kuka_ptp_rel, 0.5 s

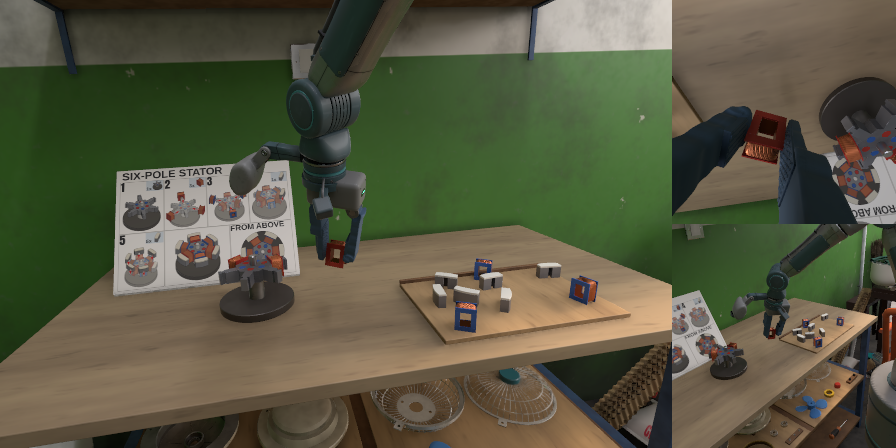R joints -24 15 113 -14 35 61, 540 191 138, 33 0 -94, 42 90 15, 32. Torso joints 47. Base. Camera -37 245 344, 96 -12 -27, -14 -99 -5

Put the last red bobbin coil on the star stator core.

PTP_REL {A1 -12.39, A2 7.76, A3 -13.26, A4 -6.20, A5 8.52, A6 4.66}
GRIP(0.1)
